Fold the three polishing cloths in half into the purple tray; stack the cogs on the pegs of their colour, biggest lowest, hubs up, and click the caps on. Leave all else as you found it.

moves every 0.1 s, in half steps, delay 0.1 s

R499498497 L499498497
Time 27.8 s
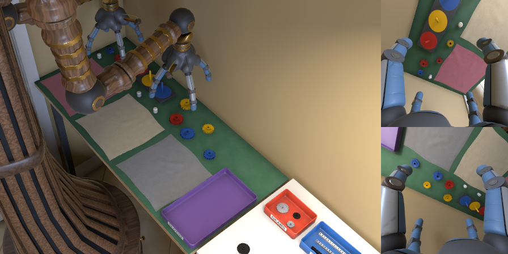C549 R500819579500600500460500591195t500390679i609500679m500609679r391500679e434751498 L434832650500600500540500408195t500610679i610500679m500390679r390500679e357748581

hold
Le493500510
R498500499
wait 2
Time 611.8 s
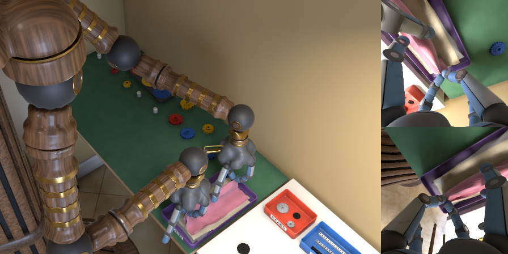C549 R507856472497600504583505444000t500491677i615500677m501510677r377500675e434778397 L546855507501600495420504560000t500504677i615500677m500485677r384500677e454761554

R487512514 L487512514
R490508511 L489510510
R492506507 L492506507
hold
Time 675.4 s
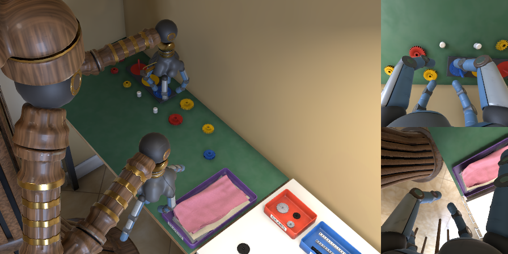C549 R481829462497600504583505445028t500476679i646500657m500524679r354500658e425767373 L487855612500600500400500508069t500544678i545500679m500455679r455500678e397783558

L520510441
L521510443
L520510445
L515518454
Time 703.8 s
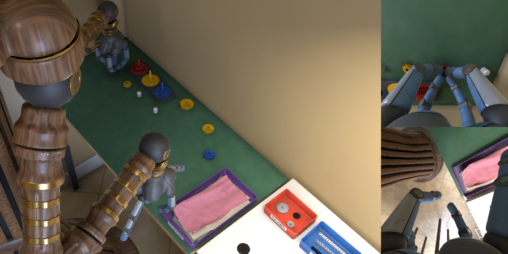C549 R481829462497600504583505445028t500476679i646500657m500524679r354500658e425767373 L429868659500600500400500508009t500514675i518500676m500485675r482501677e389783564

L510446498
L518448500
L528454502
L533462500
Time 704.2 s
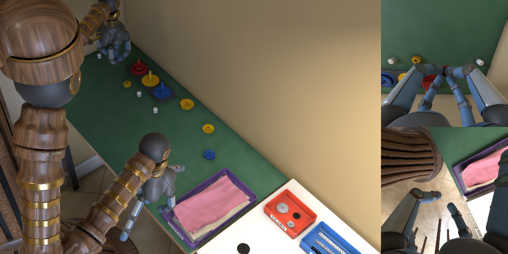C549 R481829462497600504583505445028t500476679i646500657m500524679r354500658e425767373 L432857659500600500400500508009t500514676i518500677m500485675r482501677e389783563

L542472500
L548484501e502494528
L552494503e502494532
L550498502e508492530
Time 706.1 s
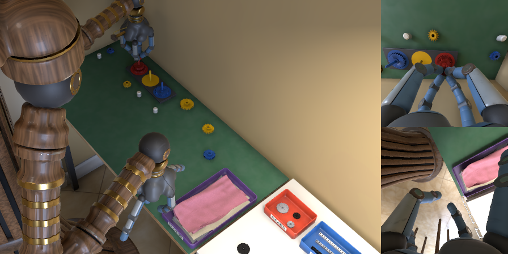C549 R481829462497600504583505445028t500476679i646500657m500524679r354500658e425767373 L456853660500600500400500508009t500514676i518500677m500485675r482501677e394779576

L498500499
L498502499
L499502497
L499502497
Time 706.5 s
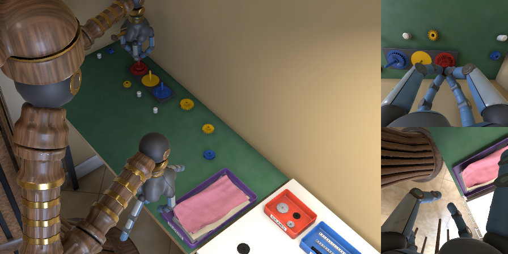C549 R481829462497600504583505445028t500476679i646500657m500524679r354500658e425767373 L456854660500600500400500508009t500514676i518500677m500485675r482501677e394779577

L498502499
L498504499
L498504499
L499504497
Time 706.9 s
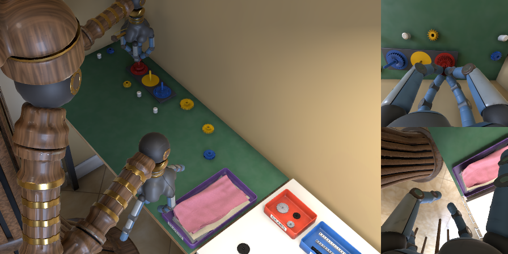C549 R481829462497600504583505445028t500476679i646500657m500524679r354500658e425767373 L456855660500600500400500508009t500514676i518500677m500485675r482501677e394779577

L499504497
L498504499
hold
hold
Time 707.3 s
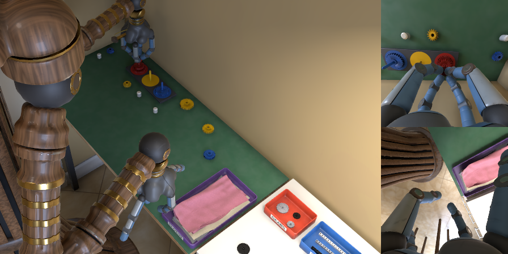C549 R481829462497600504583505445028t500476679i646500657m500524679r354500658e425767373 L456856660500600500400500508009t500514676i518500677m500485676r482501677e394779577

L496500498
L496502498
L496506498
L496510498i488500493
L496512498
L496512498
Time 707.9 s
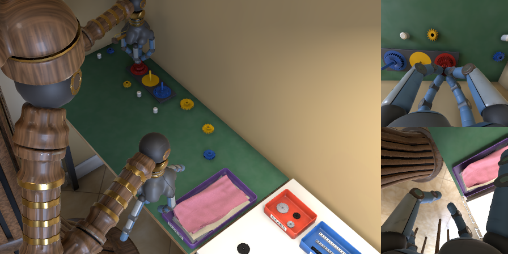C549 R481829462497600504583505445028t500476679i646500657m500524679r354500658e425767373 L456857660500600500400500508009t500514675i518500677m500485676r482501677e394779576

L496510498
L498498499500500500500
L496494498
hold
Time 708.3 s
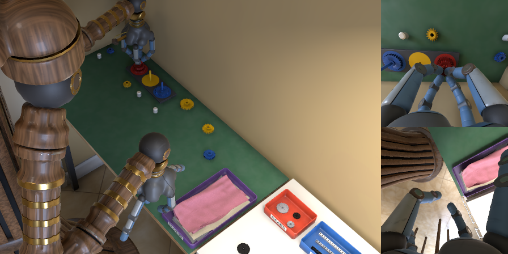C549 R481829462497600504583505445028t500476679i646500657m500524679r354500658e425767373 L456858660500600500400500508009t500513675i518500677m500485676r482500677e394779577

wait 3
Lm500511493
L495498497t500504500i497501496m500502497r504500496
Lt500518503i515501501m500483502r485500501
Lt500532505i528501503m500469503r473500502
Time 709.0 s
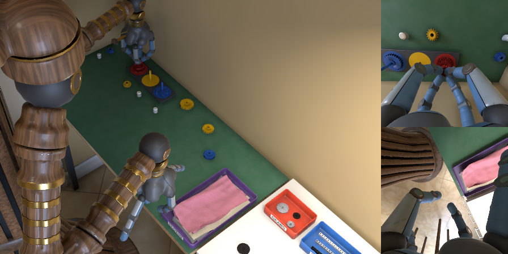C549 R481829462497600504583505445028t500476679i646500657m500524679r354500658e425767373 L456858660500600500400500508011t500515674i518499675m500484676r481500676e394779576

Lt500525503i530500504m500468503r470500503
L498498499t500519501
hold
hold
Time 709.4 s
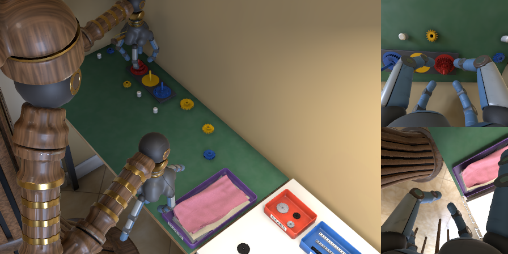C549 R481829462497600504583505445028t500476679i646500657m500524679r354500658e425767373 L456858660500600500400500508075t500546679i548500679m500452678r452500679e394779576

hold
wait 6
L499484497
L502470492
L511468481
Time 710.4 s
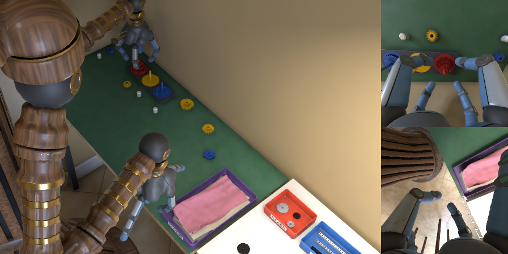C549 R481829462497600504583505445028t500476679i646500657m500524679r354500658e425767373 L456857660500600500400500508080t500549679i549500679m500450678r450500679e394779576

L522472468
L536482457
L545492448
L547498443
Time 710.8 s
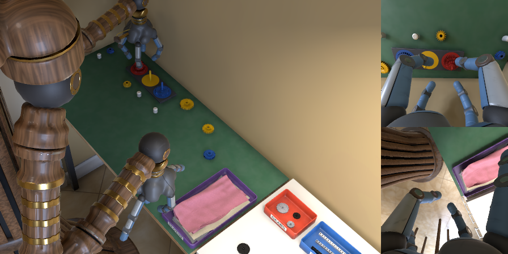C549 R481829462497600504583505445028t500476679i646500657m500524679r354500658e425767373 L461851654500600500400500508080t500550679i549500679m500450678r450500679e395780573

L546498445
L546498445
L547498443
L547500443
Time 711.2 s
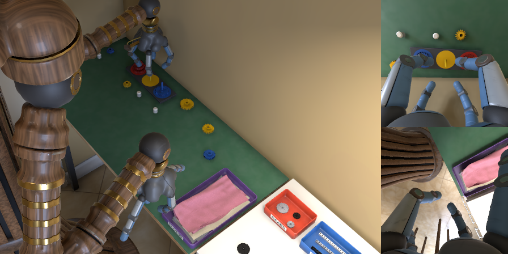C549 R481829462497600504583505445028t500476679i646500657m500524679r354500658e425767373 L472851641500600500400500508080t500550679i549500679m500450678r450500679e397781569

L546500445
L546498445
L546498445
L546500445
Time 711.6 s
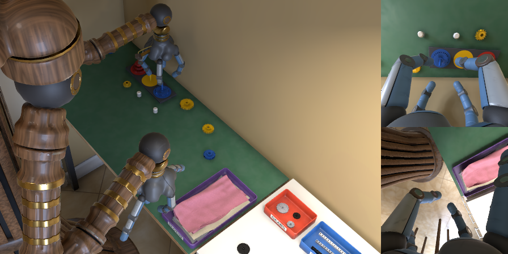C549 R481829462497600504583505445028t500476679i646500657m500524679r354500658e425767373 L483851629500600500400500508080t500550679i549500679m500450678r450500679e399781566

L546500445
L546506446
L545514453
L541528460e518494518
